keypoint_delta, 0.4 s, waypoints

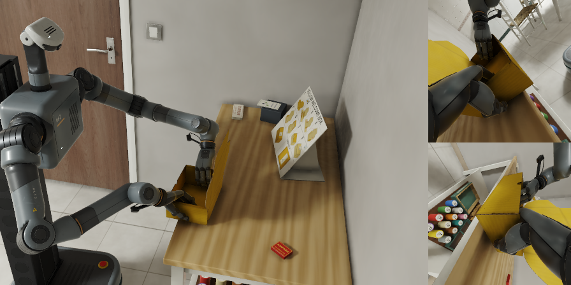R -39 1063 1192, 65 74 -19, 32 -4 95, 6, tips 16 38 123, 25 61 123, 6 62 124, -14 64 121. L 18 1072 1414, 14 98 -12, 20 9 98, 23, tips 16 -28 123, 25 -67 123, 6 -68 124, -14 -68 121. Base. Camera 1870, 3 53 85, 100 -6 0

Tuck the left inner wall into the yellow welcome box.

R500508501503497504499498492t503508497i500501500m500498500r500499500 L503499504492497467501500513t504467486i499517495m500510497r501508498
